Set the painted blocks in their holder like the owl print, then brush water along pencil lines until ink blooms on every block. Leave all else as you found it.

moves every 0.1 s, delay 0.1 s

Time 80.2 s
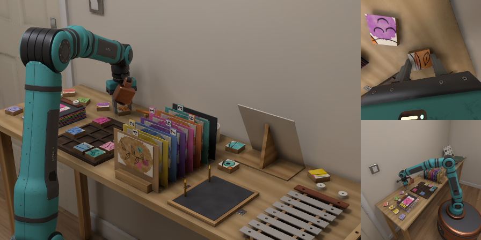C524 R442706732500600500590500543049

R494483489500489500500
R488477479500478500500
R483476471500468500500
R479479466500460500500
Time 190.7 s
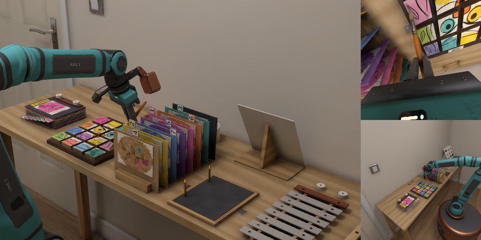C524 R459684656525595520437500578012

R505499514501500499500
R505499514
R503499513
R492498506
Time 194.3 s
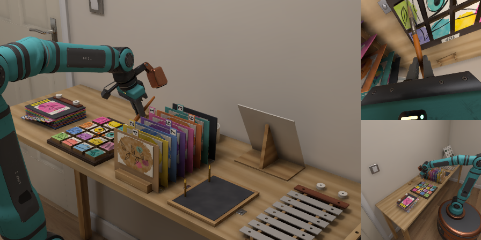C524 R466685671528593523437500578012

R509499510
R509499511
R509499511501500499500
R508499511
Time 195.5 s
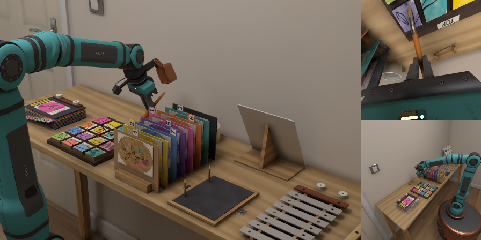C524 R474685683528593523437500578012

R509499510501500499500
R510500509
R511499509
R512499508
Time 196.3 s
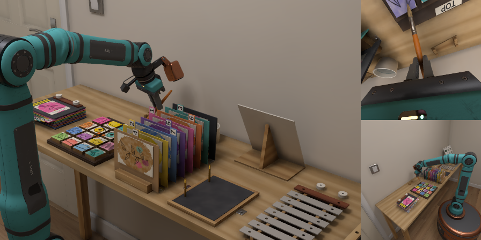C524 R480685689529593524437500578012

R486499497
R492501499
R500501502
R508500502
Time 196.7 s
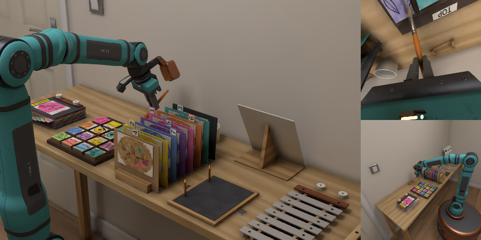C524 R476685689529592524437500578012

R510499501500500499500
R501498503
R490497506
R487497506
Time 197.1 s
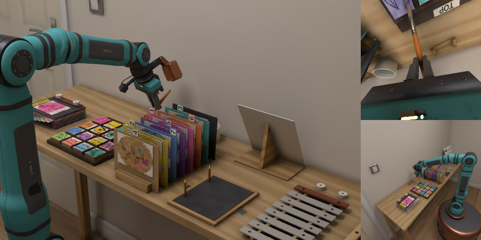C524 R478685690530592524437500578012

R490497503
hold
hold
hold
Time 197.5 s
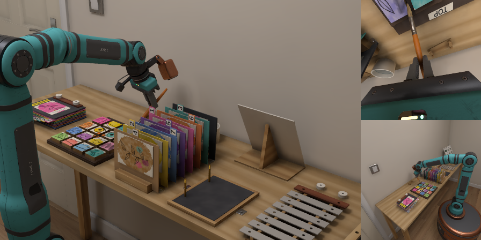C524 R475685691530592524437500578012

hold
R482499507
R466499513
R459500516
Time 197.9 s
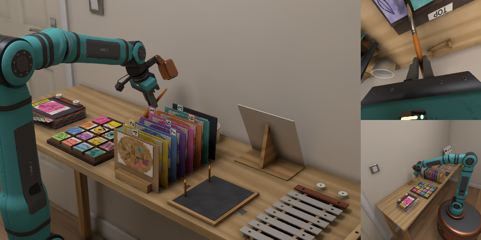C524 R474685692530592524437500578012

R465501514
R481502507
R496501500
R507500495501500500500
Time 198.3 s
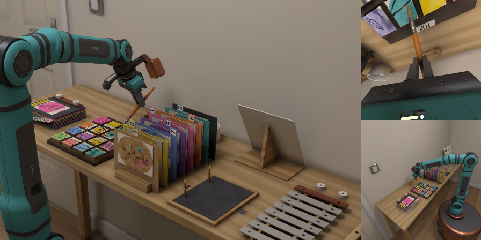C524 R463685696531592524437501578012

R511499492
R512499491
R513499491
R513499491
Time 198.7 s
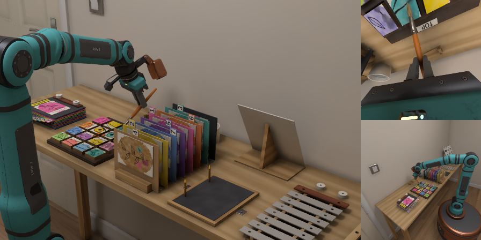C524 R466685695530592524437500578012

R513499491
R512499490
R510498491501500499500
R499497495
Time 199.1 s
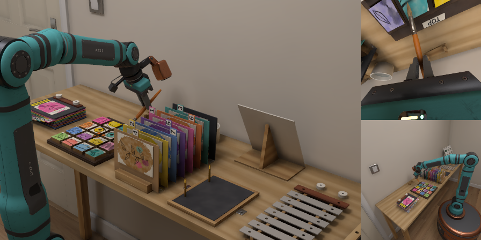C524 R470685692530592524437500578012

R486497500
R476498504
R473500505
R483501501
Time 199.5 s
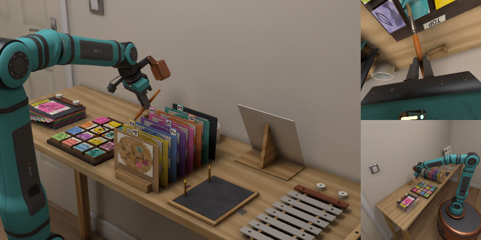C524 R468685691531592525437500578012

R495501497
R506500494
R511499494
R513499495
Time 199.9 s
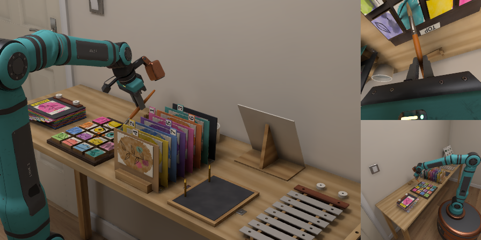C524 R464686691531592525437500578012

R513499495500500499500
R514499496
R512499495
R503498493501500499500
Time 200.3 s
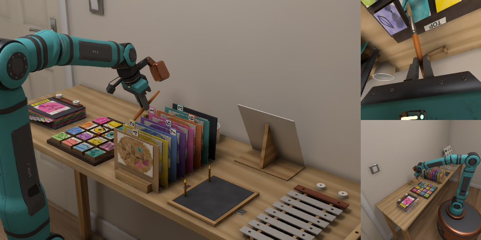C524 R468686690531592525437500578012

R490497488
R475496480
R465497474
R464499474
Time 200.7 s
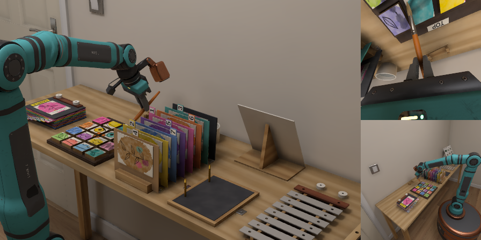C524 R467685687532591526437500578012

R469501478
R477502489
R484501499
R489500506
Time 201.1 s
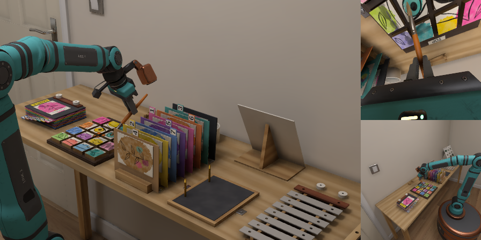C524 R457685680532591526437500578012

R492500510
R495499511
R498499511
R501499511
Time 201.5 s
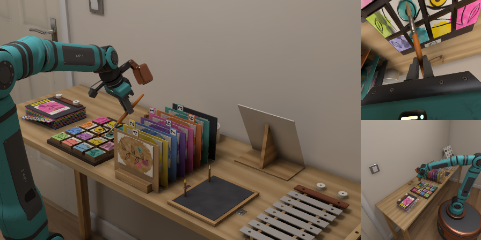C524 R454686682532591526437500578012

R504499510
R507499509
R509499507
R510499505501500499500
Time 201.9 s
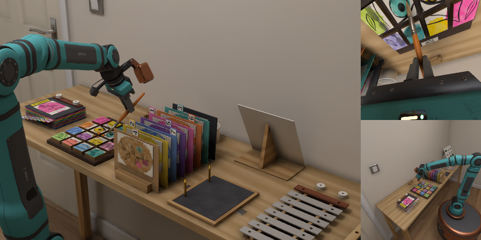C524 R455686686532591526437500578012

R511499502
R512499499
R512499496
R511499494
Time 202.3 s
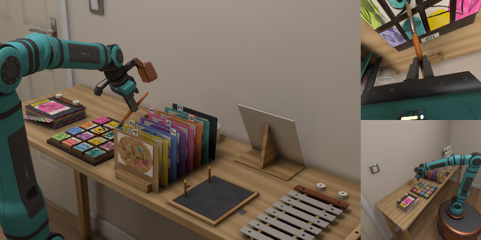C524 R458686687532591526437500578012

R509499492
R508499489
R505499487
R498498486500500499500
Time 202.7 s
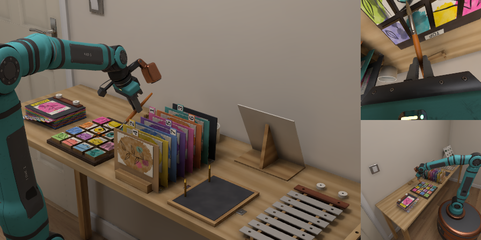C524 R462686685533591527437500578012

R491497487
R485498487
R484499488
R492500491
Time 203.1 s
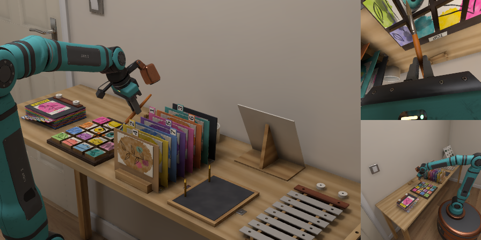C524 R460686681533590527437500578012

R502500495
R509500500
R511500503
R510499505
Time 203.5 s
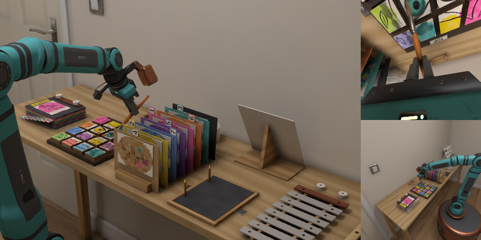C524 R459686679533591527438500578012

R508499508501500499500
R506499510
R504499511
R498498507
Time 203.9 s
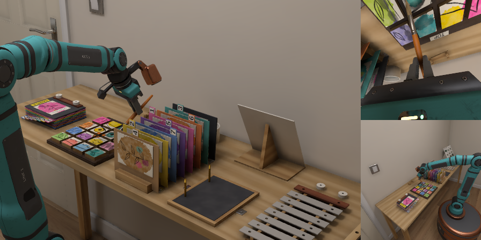C524 R462686682533590527437500578012

R491497501
R486498496
R484499495
R489500500
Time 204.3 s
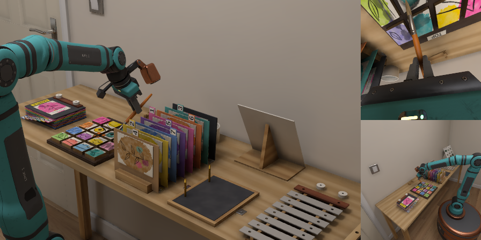C524 R460686683534590527437500578012

R495500507
R500500512
R502500514
R499498512501500499500
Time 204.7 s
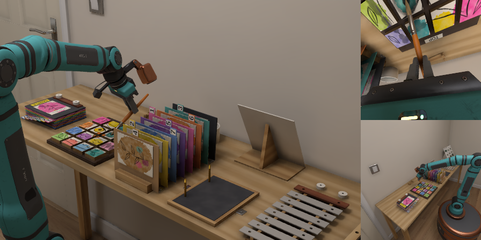C524 R458686685534590527437500578012

R495497509
R494496504
hold
R498498500
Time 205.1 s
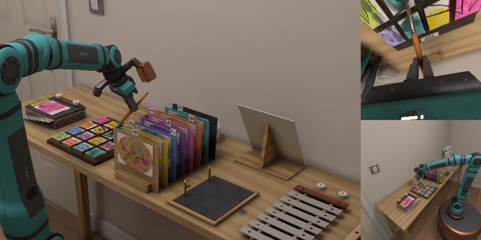C524 R457686688535590528437500578012

hold
hold
R496500501
R494501502
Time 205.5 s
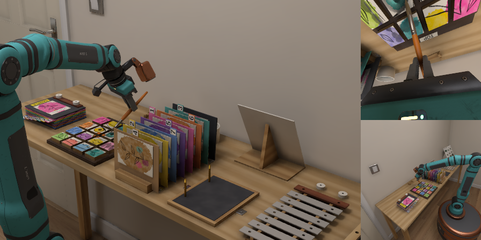C524 R457685688535590528437500578012

R498502502
R505501500
R512500498
R514499496
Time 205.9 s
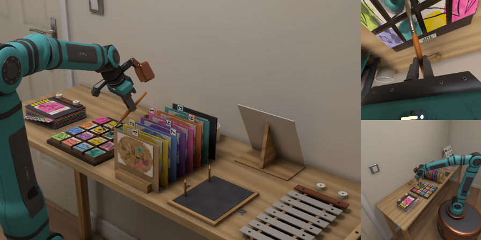C524 R456686689534590528437500578012

R515499494
R514499493
R513499491501500499500
R512499490
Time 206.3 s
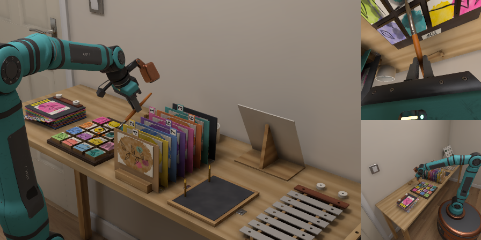C524 R461686688534590528437500578012

R512499489
R511499488
R504498482
R497497474500500499500
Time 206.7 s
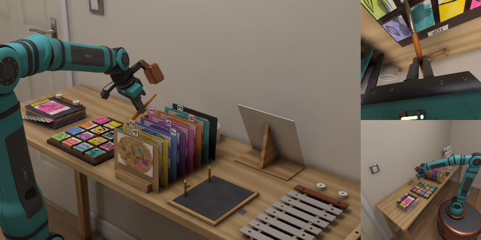C524 R465686685535589529437499578012

R491498468
R489500468
R495501479
R503500491
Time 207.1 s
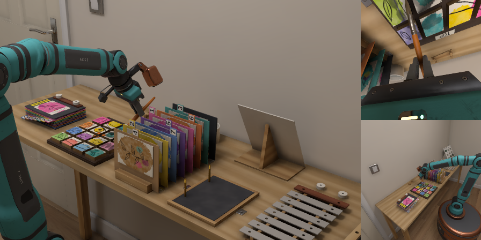C524 R463686676536589529437500578012

R509500502
R511500507
R510499509
R509499510
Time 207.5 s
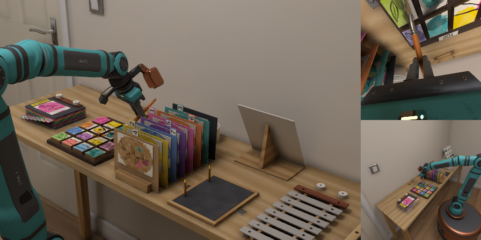C524 R465687675535589528437500578012

R509499511501500499500
R509499512
R508499512
R507499510
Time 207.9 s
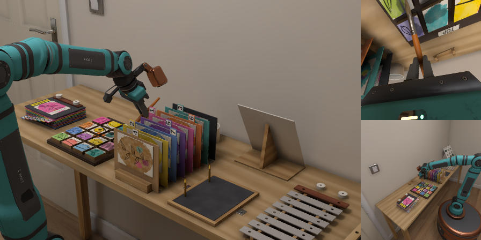C524 R468687678536589529437500578012

R502498496
R498497481
R493498469
R493499466
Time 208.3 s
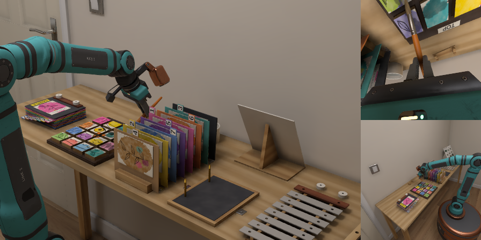C524 R470687679536589529437500578012

R498501476
R505501489500500500500
R510500500
R513499504
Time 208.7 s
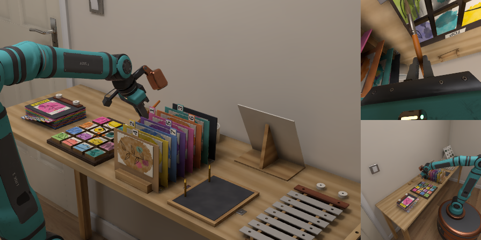C524 R469687670536589529437500578012

R513499505500500499500
R513499505
R513499505501500499500
R513499505
